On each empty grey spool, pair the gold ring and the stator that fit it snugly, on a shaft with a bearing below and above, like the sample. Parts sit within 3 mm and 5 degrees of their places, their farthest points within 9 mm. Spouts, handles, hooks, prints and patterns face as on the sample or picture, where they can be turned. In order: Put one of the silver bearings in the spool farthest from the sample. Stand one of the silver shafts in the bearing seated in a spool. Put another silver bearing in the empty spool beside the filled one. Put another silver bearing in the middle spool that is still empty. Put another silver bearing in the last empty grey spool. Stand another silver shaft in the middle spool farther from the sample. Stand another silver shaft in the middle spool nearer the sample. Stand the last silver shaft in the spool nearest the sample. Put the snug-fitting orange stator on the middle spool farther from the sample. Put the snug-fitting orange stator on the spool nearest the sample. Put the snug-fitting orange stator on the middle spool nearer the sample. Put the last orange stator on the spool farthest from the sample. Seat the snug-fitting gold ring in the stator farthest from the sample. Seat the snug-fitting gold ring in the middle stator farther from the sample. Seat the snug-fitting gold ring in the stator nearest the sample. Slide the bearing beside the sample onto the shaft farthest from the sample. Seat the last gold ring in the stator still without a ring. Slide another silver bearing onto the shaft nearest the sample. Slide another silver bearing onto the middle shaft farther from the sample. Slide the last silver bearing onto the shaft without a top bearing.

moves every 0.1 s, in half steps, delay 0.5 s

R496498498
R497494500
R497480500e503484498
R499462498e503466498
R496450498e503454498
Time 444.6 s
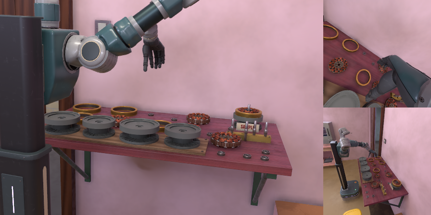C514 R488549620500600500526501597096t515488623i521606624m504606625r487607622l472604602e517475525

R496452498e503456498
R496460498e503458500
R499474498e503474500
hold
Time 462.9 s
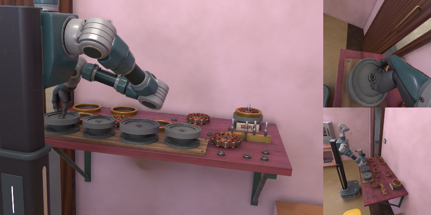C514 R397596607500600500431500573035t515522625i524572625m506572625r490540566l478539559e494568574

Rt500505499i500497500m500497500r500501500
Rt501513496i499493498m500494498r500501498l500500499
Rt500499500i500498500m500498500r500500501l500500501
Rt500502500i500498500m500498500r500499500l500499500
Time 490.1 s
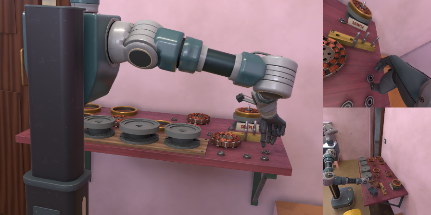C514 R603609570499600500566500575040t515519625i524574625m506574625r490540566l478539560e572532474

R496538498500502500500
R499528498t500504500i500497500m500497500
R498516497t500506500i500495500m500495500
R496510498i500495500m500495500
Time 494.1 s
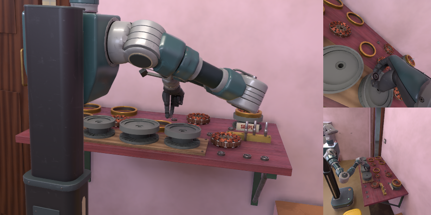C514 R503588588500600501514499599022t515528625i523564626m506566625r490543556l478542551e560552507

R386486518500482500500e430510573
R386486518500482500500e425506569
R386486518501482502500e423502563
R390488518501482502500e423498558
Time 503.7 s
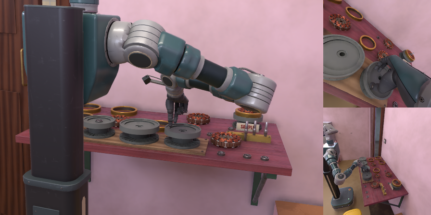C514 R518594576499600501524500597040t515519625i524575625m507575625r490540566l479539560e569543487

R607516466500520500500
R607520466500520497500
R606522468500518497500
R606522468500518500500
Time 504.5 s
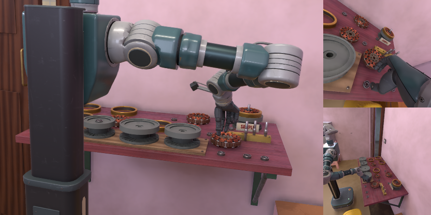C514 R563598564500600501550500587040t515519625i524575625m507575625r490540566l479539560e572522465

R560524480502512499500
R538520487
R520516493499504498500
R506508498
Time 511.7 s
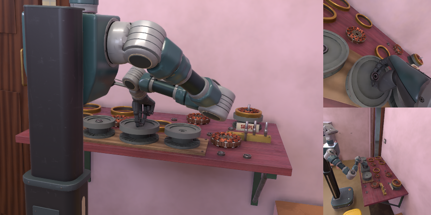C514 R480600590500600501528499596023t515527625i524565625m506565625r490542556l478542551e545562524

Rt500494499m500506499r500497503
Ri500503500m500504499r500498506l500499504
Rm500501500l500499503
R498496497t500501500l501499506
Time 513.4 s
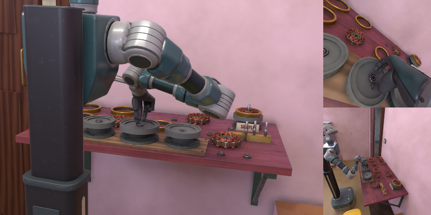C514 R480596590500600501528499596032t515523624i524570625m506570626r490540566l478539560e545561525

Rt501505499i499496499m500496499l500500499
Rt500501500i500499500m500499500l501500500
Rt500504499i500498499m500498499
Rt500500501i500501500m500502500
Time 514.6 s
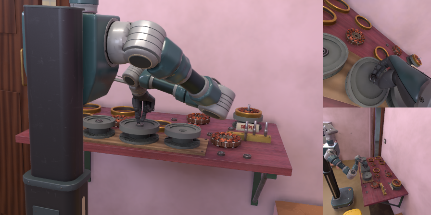C514 R480597590500600501528499596008t515535625i523558625m506559625r490540566l479539560e545561525

R496512498
R497520500
R499528498499500498500t500499500
R499532498
R499528496i501502501
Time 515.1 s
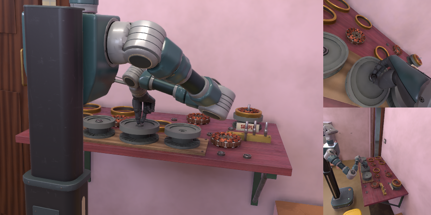C514 R480598590500600501528499596008t515535625i523558625m506559625r490540566l479539560e545562524

Ri501503502m501502502
Rt501501499
Rt501502499i501504502m501503502
R498526494i501505502
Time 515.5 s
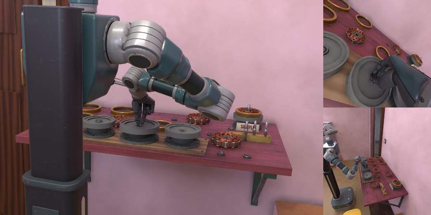C514 R480599591500600502528498596008t515534625i523556624m506557624r490540566l479539560e544562524

R498512494i501506502m500505502
R502496493t501500500i501511503m500509503
R520478490497502500500t500493500i501517502m500515502
R544464485498506501500t500486500i501522500m500520500e536470478
R572468473500508500500t500487500i500513499m500512499e555462453
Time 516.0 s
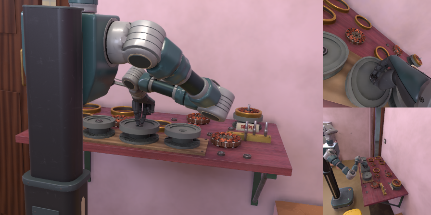C514 R480599591500600503528498596008t515533624i523555624m507556624r490540566l479539560e544563524

R596484465500510500500t500491500i499504499m500504499e566462428
R608496461500510500500i499498499e568462411
R611498461500510500500i500497500e563456405
R609498462500510500500m500499500e554450406
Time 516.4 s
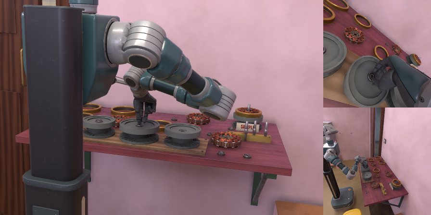C514 R484596589500600501530499595029t515528624i524572626m507571626r490540566l479539560e548560522

R607500462499512498500e547446407
R607500462499512498500
R609500462500510500500
R609500462502510499500
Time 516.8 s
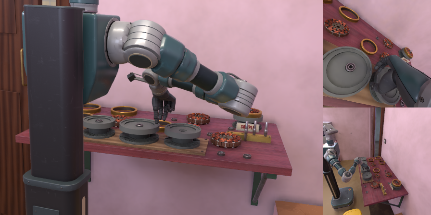C514 R506594582500600501537500593041t515519624i524575625m507575625r490540566l479539560e561552505

R609502462502512499500
R607512462500512500500
R608518464500510500500
R605526463500510500500
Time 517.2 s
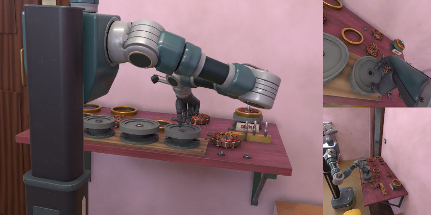C514 R528594575500600500544500590041t515519624i524575626m507575625r490540566l479539560e569540486

R603528464500510500500
R601530464500510500500
R595530466500510497500
R578530471500508497500
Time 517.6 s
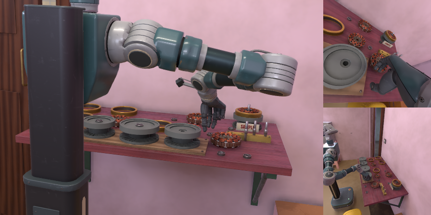C514 R551596567500600500551500586041t515519624i524575626m507575625r490540566l479539560e572528471

R559528478500506500500
R538524487500504500500
R521518492
R506510495
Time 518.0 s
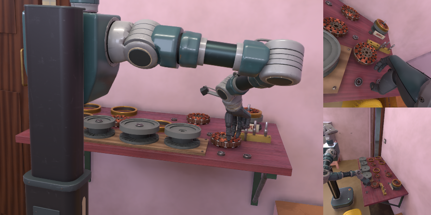C514 R572603560499600500557500582041t515519624i524575626m507575625r490540566l479539560e572521464

hold
hold
hold
hold
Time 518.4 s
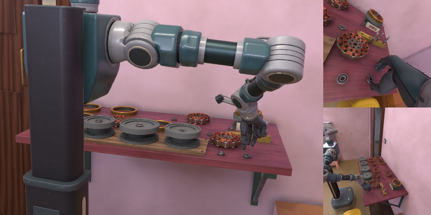C514 R582608557499600500559500581041t515519624i524575626m507575625r490540566l479539560e572520463

R494516499500502500500
R492534499
R493538498
R496528498t500502500i500496500m500497500
R496516498t500505500i500494500m500495500
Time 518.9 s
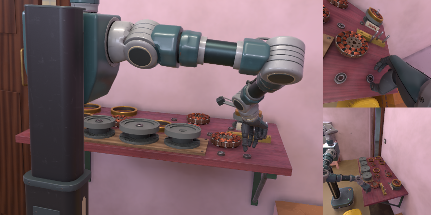C514 R582609557500600500559500581041t515519624i524575626m507575625r490540566l479539560e572521463

R499510498i500494500m500495500
Rt500504500i500494500m500495500
Rt500504500i500494500m500495500
R496500498i500494500m500495500
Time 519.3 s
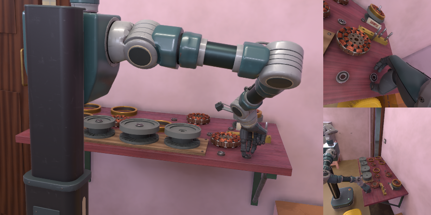C514 R581615557499600500560500580040t515519624i524574626m507574625r490540566l479539560e572524465

Rt500504500i499493500m500495500
Rt500499500i499493500m500499500
Rt500501500i499497499m500498499
Rt500507498i499496498m500497498l500500499
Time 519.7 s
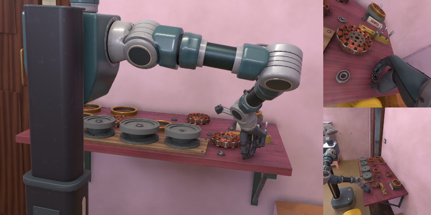C514 R582616557500600501560500580028t515524624i524567626m507568625r490540566l479539560e572525466

Rt501513497i499496498m500495498r500500497l500500498
Rt501515496i499495498m499494498l500500497
Rt501512498m499495499r500500497
R497496500t501513497i499494498m499494498r500500497l501500497
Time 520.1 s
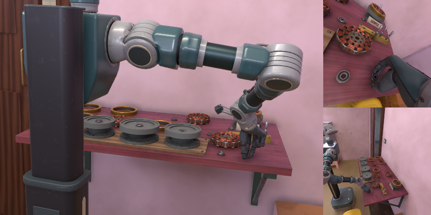C514 R581616557500600501560500580025t515523625i524562626m507565626r490540566l479539560e572525466

R491478502t501511498i500495499m500495498r500500497
R478456507500502500500t500510498l501501498
R450440520t500508498i500496499m500496498r500501497l500500498
R421440532500504500500l500500498
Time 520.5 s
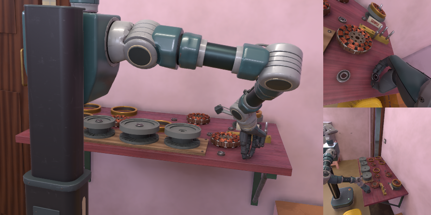C514 R581616557499600500560500580023t515526624i523562625m506565625r490540563l479539557e572525466

R403444541t501509498m500496499r500501497l500500498
R399448542500504500500l500501498
R396450541500504500500t501510498i499496499m500495499r500501498e500536550
R394450542500504500500t501511498i499495499m500494498l500501499
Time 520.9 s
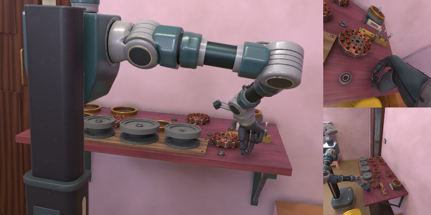C514 R577609559499600500561500580023t515526624i524562626m506565625r490540560l479540554e572523465

R395450544500504500500t501513497i499494498r499501499l500501499
R396452541498504501500r499502499
R399454539498504501500
R405458537500504500500
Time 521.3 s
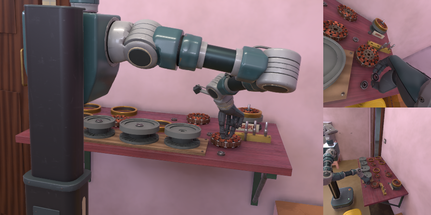C514 R557598567500600500563500578023t515526624i524562625m506565625r490541557l479540552e572529472

R419478531500504500500t501508498i499496499m500495498
R436500525e476528561
R462516513500502500500t501509498e485516534
R484520505
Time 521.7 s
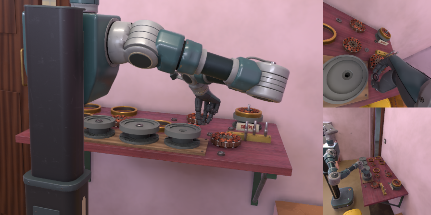C514 R536588576499600500565500576022t515526624i524562625m506565625r490543556l478541551e569540489

R494514499
hold
R496500498
hold
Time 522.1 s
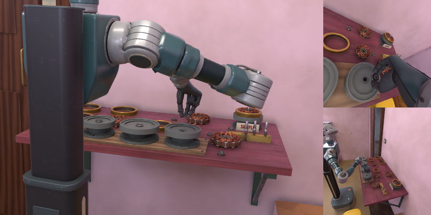C514 R523587582499600500567500575023t515525624i524562625m506565625r490543556l478541551e565546502

hold
hold
hold
R498520501
R498538501500498500500
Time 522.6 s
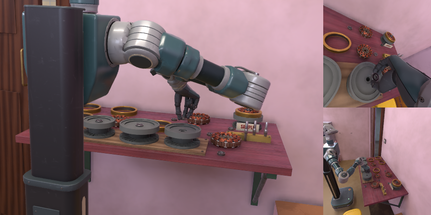C514 R523589582499600501567500574023t515526624i524562625m506565625r490543556l478541551e564547502

R498546501
R498536501
R497528500
R497520500
R496514498
R496506498t500507499i500497500m500497499
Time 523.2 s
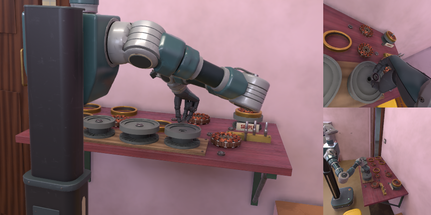C514 R523594582499600500566500575023t515526624i524562625m506565625r490543556l478541551e564549501

R499502498t500502500i500499500m500499500
R499500498t500499500i500501500m500501500
Rt500499500i500502500m500501500
Rt500499500i500503500m500502500
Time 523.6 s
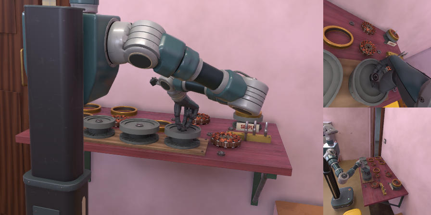C514 R523600582499600500566500575023t515526624i524562625m506565625r490543556l478541551e563551501

Rt500498500i500503500m500503500
Rt500494500i500509500m500507500r500499501l500499501
Ri500511500m500507500r500499502l501498503
Rt500495500i499511500m500506500r500498506l501498505
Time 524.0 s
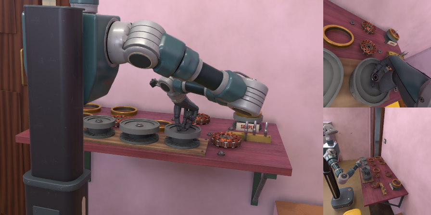C514 R523600582499600501566500575025t515524625i524562626m507565625r490543556l478541551e563551501

Rt500498500m500504500r500499504
R497498500t500501500
R498486497t500503500i500501500m500501500r500499506l500500504
R496474495t500506500i500499500m500498500r500499505
